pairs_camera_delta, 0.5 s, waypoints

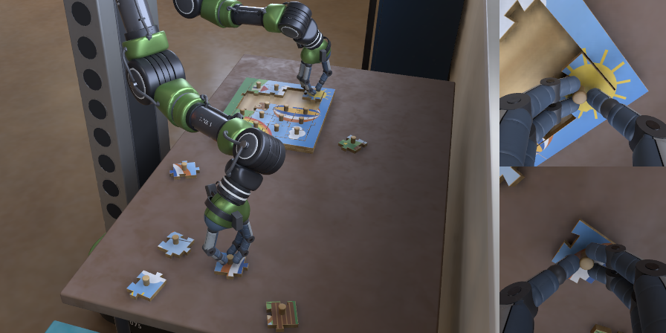R -43 177 1173, 0 82 58, 85 -31 43, 6, tips 0 -11 146, 12 11 146, -12 12 147. L 190 -232 1731, 3 80 60, 89 -30 35, 5, tips 0 12 146, 12 -11 146, -12 -10 147. Base. Camera 852, 0 -82 -58

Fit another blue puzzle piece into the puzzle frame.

R: position x=+0 y=-13 z=-9 grip=-3 thumb thumb_x=+0 thumb_y=+2 thumb_z=+0 index index_x=+0 index_y=-1 index_z=+0 middle middle_x=+0 middle_y=-1 middle_z=-1 | L: position x=+0 y=+3 z=+2 rotation rx=+0.8 ry=+0.7 rz=-1.0 grip=-3 thumb thumb_x=+0 thumb_y=-2 thumb_z=-1 index index_x=+0 index_y=+0 index_z=+0 middle middle_x=+0 middle_y=+1 middle_z=-1 | base forward=+0 left=+1 turn_left=+0.0
